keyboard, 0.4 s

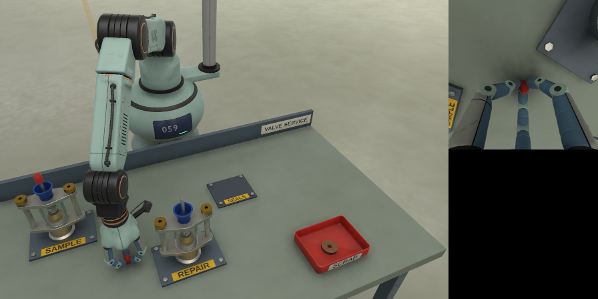R -249 749 517, 0 100 -1, 38 0 -93, 13, tips 0 -14 146, 13 8 147, -13 7 146. Base. Camera 1566, 0 61 79, 100 0 0

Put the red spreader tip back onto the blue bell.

> d8 r74 w2 x13
